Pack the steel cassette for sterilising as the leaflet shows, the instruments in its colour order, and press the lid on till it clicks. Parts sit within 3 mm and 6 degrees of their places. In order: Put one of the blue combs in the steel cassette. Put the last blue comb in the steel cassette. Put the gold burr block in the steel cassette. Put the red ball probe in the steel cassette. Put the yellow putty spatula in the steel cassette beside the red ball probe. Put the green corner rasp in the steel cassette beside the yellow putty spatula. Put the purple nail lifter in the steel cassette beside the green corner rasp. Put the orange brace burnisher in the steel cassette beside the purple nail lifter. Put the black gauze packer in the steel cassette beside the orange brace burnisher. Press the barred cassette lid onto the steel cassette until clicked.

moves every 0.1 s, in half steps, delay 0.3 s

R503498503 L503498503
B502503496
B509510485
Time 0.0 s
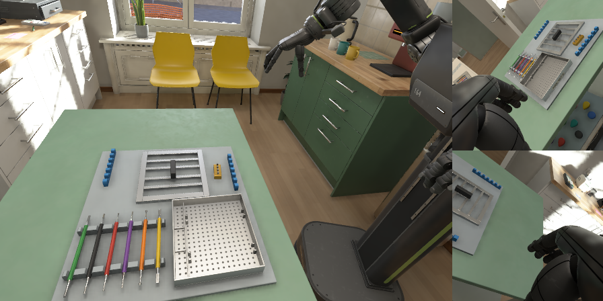C538 R547556420500600500401500513081t513490603i518589604m503590605r489590602l476588586e614488475 L586551307500600500599500487081t513510603i518411604m503411605r489410602l476412586e680515279

R500500500 B518520470
B526530456
B532537445
B538542436
B541545431
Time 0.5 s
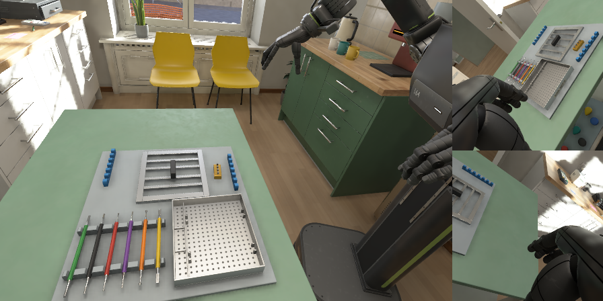C538 R544556424500600500402500519081t513490603i518589604m503590605r489590602l476588586e613488474 L576550309499600500598501481081t513510603i518411604m503411605r489410602l476412586e670515275

B542546430
B540544433
B536540439
B531534448
B524527459
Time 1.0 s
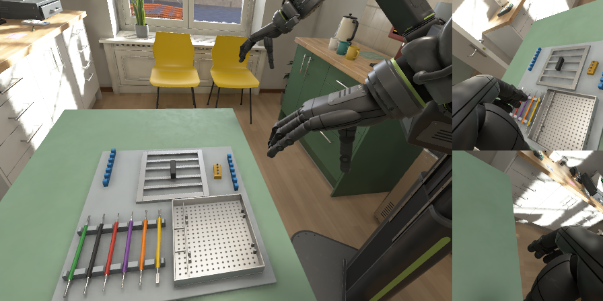C538 R527556437500600500410500543081t513490603i518589604m503590605r489590602l476588586e609488470 L529551318500600500590500457081t513510603i518411604m503411605r489410602l476412586e616515263

B515518473
B506508488
hold
hold
hold
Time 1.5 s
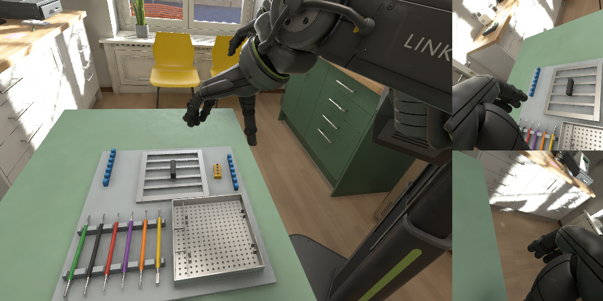C538 R519557449501600500417501556081t513490603i518589604m503590605r489590602l476588586e605488468 L503551331500600500583500444081t513510603i518411604m503411605r489410602l476412586e575515263

hold
hold
hold
hold
hold
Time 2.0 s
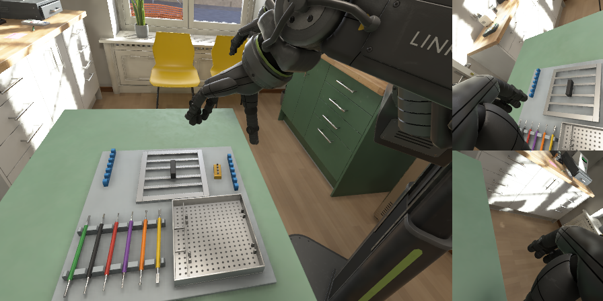C538 R520556449500600500417500556081t513490603i518589604m503590605r489590602l476588586e605488468 L504551331500600500583500444081t513510603i518411604m503411605r489410602l476412586e574515263

hold
hold
hold
hold
Lr500506501l500501500
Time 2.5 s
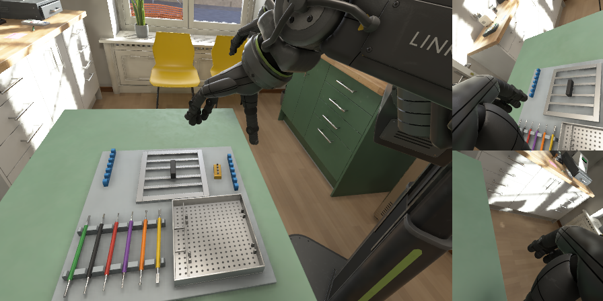C538 R520556449500600500417500556081t513490603i518589604m503590605r489590602l476588586e605488468 L504551331500600500583500444081t513510603i518411604m503411605r489410602l476412586e574515263

Li501500500m501500500r500528499l501515506
Li502500500r501552479l504541500
Lm502500500r502549457l506553479
Lr500529459l504539462
Lr500505475l502516465
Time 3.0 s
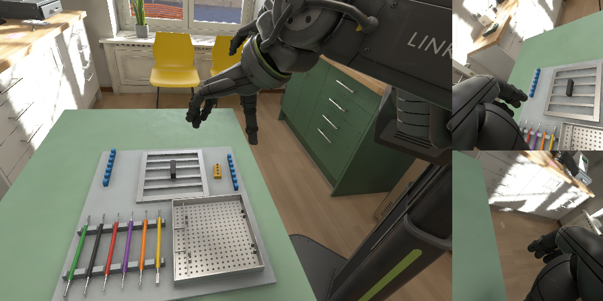C538 R520556449500600500417500556081t513490603i518589604m503590605r489590602l476588586e605488468 L504551331500600500583500444081t513510603i518411604m504411605r490427603l477420589e574515263

Lr501500493l500500483
Lr501501497l500499494
L506504506500506500500t500495501i500508501m500505500r501500496l501500497
L507514515500520500500t500490501i500513501m500511500
L510528527500538500500t500489501i500514501m500512500r500499498
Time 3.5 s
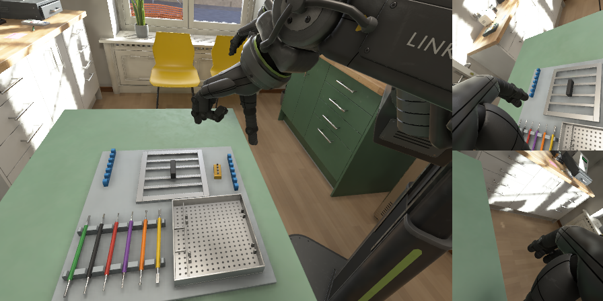C538 R520556449500600500417500556081t513490603i518589604m503590605r489590602l476588586e605488468 L504551331500600500583500444081t513511603i520411604m505411605r491466559l482467553e574515263

L512540537500554500500t500487500i500511500m500512500
L513548544501566501500t500488500i500511500m500512500
L516552546501570501500t500488500i500511500m500512500
L515554548501572501500t500487500i500511500m500512500
L515554548500572500500t500488500i500511500m500512500
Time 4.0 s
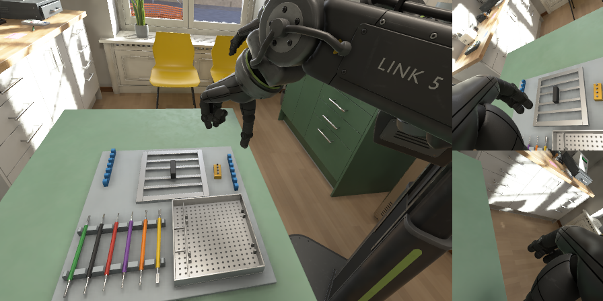C538 R520556449500600500417500556081t513490603i518589604m503590605r489590602l476588586e605488468 L505556335500600500568500426058t513497605i520428606m505425605r492466555l482468550e571518263

L516554549500572500500t500490500i500506500m500505500
L516554549500572500500t500497500i500504500m500505500
L516554549500572500500t500497500m500503500
L516554549500572500500t500494499i500505499m500505499
L516554549501572501500t500499500i500501500m500502500
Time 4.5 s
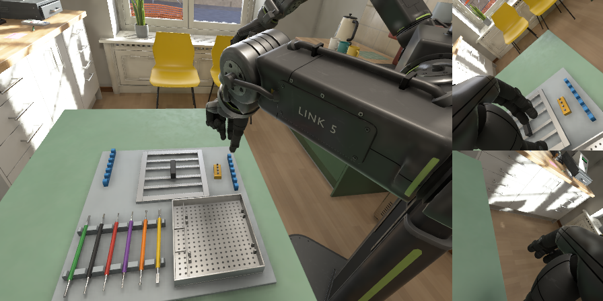C538 R520556449500600500417500556081t513490603i518589604m503590605r489590602l476588586e605488468 L507568345500600500521500402026t513480605i520442606m505440605r492466555l482468550e560524265

L518554548501572501500t500499500
L516554546500572500500
L515554548500572500500
L516554549500572500500
L516554549500572500500
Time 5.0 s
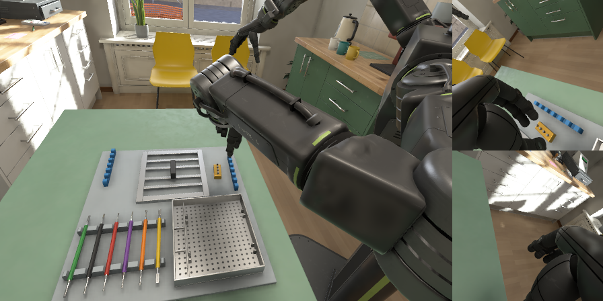C538 R520556449500600500417500556081t513490603i518589604m503590605r489590602l476588586e605488468 L510580355500600500468500405021t513477604i520445606m505444605r492466555l482468550e544532272

L516554549501572501500
L516554549501572501500e439536580
L516554549501572501500e442518583
L515552548500570503500e440488590
L515550545499566501500e443476596
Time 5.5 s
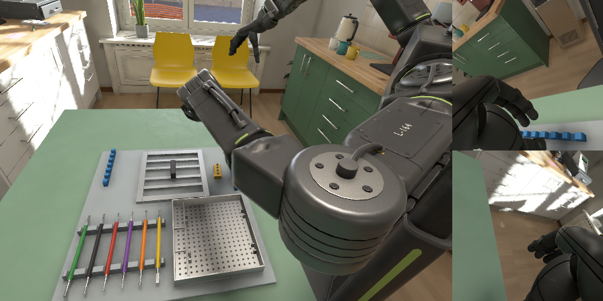C538 R520556449500600500417500556081t513490603i518589604m503590605r489590602l476588586e605488468 L513592366500600500424501435021t513477604i520444606m505444605r492466555l482468550e529543286

L513542538499558501500e453472588
L509532528499544501500e466478573
L506516517500526503500
L504506507
hold
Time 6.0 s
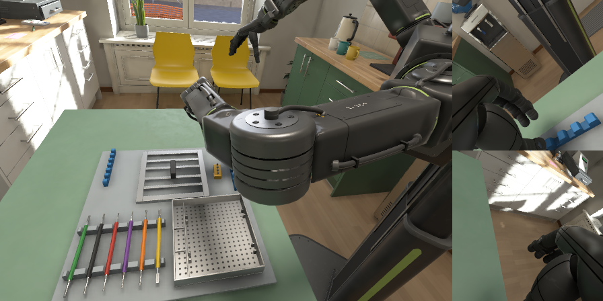C538 R520556449500600500417500556081t513490603i518589604m503590605r489590602l476588586e605488468 L515603375501600500403501475021t513477604i520444606m505444605r492466555l482468550e517543304

hold
L503498500500500500500
L501502501
L499520501e496504513
L497542500500502500500e492500523
L497554500e490498527
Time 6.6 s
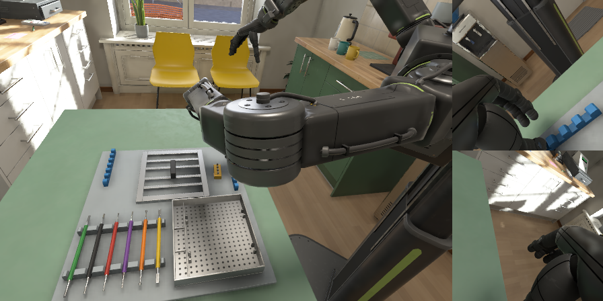C538 R520556449500600500417500556081t513490603i518589604m503590605r489590602l476588586e605488467 L516605377500600500401500486021t513477604i520444606m505444605r492466555l482468550e515541309

L497556500e492502526
L500538500e493502521
Le496500513
hold
hold
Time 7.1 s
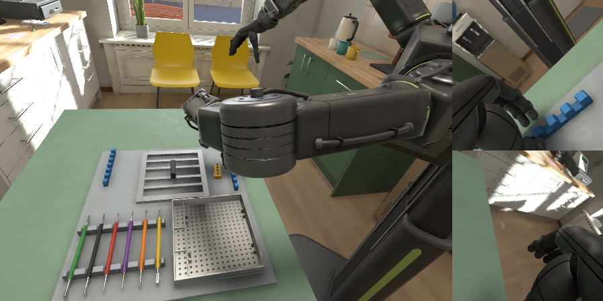C538 R520556449500600500417500556081t513490603i518589604m503590605r489590602l476588586e605488467 L515613377500600500401500487021t513477604i520444606m505444605r492466555l482468550e514541313

hold
hold
hold
L504498501
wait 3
Lt500498500i500503500m500503500
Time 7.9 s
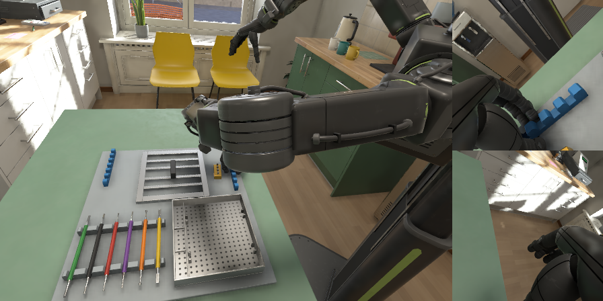C538 R520556449500600500417500556081t513490603i518589604m503590605r489590602l476588586e605488467 L515616377500600500401500487021t513477604i520444606m505444605r492466555l482468550e514541314

Lt500495500i500506500m500505500
Lm500505500
Lt500495500i500506500m500505500
Lt500496500i500506500m500505500
Lt500496500i500506500m500505500
Lt500500499i500502499m500506500
L503498500t500496499i499504499m500502499
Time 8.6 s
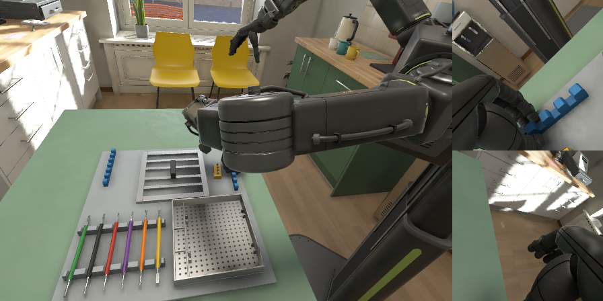C538 R520556449500600500417500556081t513490603i518589604m503590605r489590602l476588586e605488467 L515616377500600500401500487011t513473604i520450606m505449605r492466555l482468550e514541314

Lt501491497i499505498m500503498r500500498l500499499
Lt501489497l500500498
L503496500r500500497
L504476501i499505498l500500498
L503452500t501491498m499504498r500500498l501500498e500470494
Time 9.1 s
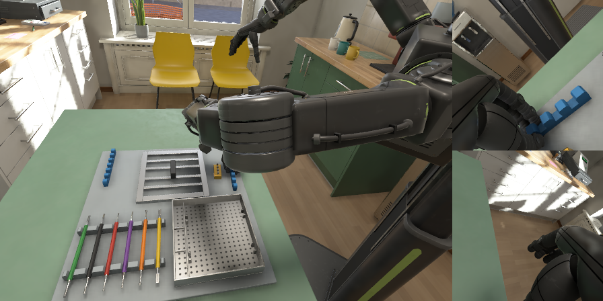C538 R520556449500600500417500556081t513490603i518589604m503590605r489590602l476588586e605488467 L515616377500600500401500487007t513472605i520453606m506453606r492466555l482467550e514541314

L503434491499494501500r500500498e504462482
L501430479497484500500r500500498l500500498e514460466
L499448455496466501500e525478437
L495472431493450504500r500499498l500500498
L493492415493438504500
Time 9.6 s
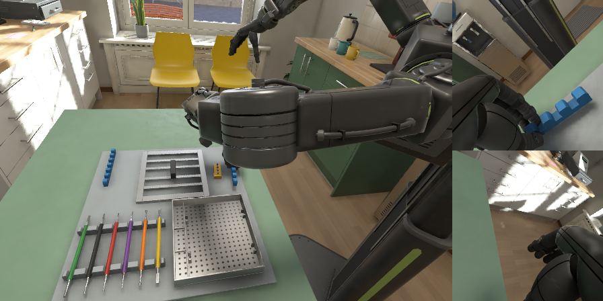C538 R520556449500600500417500556081t513490603i518589604m503590605r489590602l476588586e605488467 L515610376500600500401500486006t512472605i520453606m505452605r492466552l483467547e514537312

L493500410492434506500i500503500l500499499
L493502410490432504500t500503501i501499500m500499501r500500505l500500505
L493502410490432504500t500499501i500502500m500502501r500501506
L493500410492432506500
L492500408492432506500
